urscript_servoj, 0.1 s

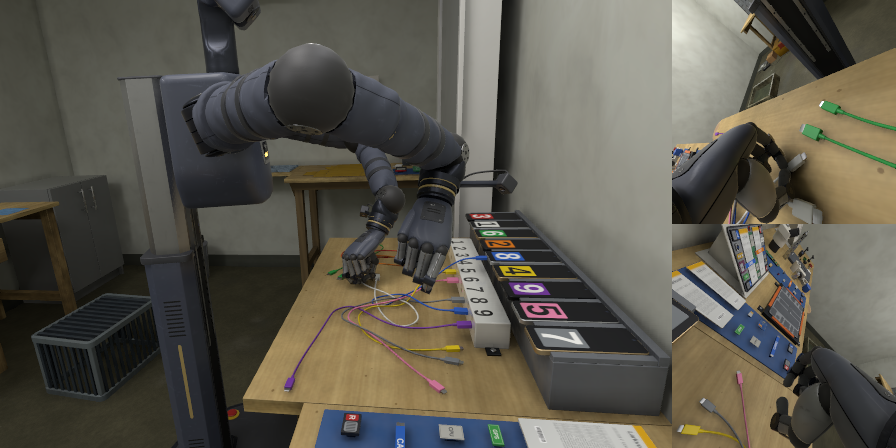R joints 108 64 -124 112 -96 108 -27, 385 -413 147, -18 7 -98, -36 -93 0, 6, tips 17 32 106, 18 62 108, 6 44 74, -10 40 66, -21 39 59. L joints 77 13 -113 94 -64 50 83, 332 -58 0, 7 -18 -98, 92 40 0, 0, tips 17 -37 107, 19 -51 108, 7 -45 63, -10 -43 56, -22 -42 51. Torso joints 710. Base. Camera 207 -1006 432, 7 96 -28, 99 -9 -5
servoj([1.8775, 1.1245, -2.1697, 1.9508, -1.6739, 1.8886, -0.4782]) # right
rq_move(238) # right
set_thumb([0.017, 0.032, 0.106]) # right
set_index([0.018, 0.062, 0.108]) # right
set_middle([0.006, 0.044, 0.074]) # right
set_ring([-0.010, 0.040, 0.066]) # right
set_little([-0.021, 0.039, 0.059]) # right
servoj([1.3378, 0.2320, -1.9727, 1.6395, -1.1168, 0.8714, 1.4478]) # left
rq_move(255) # left
set_thumb([0.017, -0.037, 0.107]) # left
set_index([0.019, -0.051, 0.108]) # left
set_middle([0.007, -0.045, 0.063]) # left
set_ring([-0.010, -0.043, 0.056]) # left
set_little([-0.022, -0.042, 0.051]) # left
set_torso([0.710])
set_base([0.000, 0.000, 0.0000])

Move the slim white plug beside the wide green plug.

rq_move(237) # right
set_thumb([0.017, 0.031, 0.106]) # right
set_middle([0.006, 0.043, 0.074]) # right
set_ring([-0.010, 0.040, 0.065]) # right
set_little([-0.021, 0.040, 0.059]) # right
servoj([1.3381, 0.2323, -1.9716, 1.6383, -1.1157, 0.8739, 1.4435]) # left
set_thumb([0.019, -0.050, 0.099]) # left
set_index([0.022, -0.040, 0.099]) # left
set_base([0.000, 0.000, 0.0002])
